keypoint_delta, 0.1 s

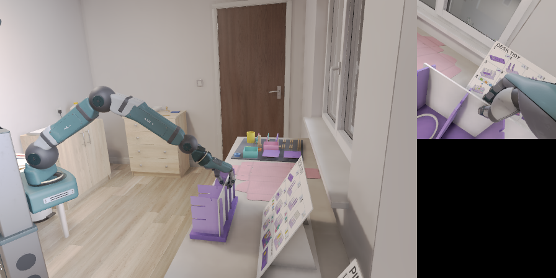R 47 509 1086, 14 97 18, 96 -9 -26, 0, tips 14 39 124, 20 53 125, 4 53 125. Base. Camera 669, -1 28 96, 100 5 0

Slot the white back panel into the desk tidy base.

R500500500495501501504500499t500498500i500502500m500502500 B500500500
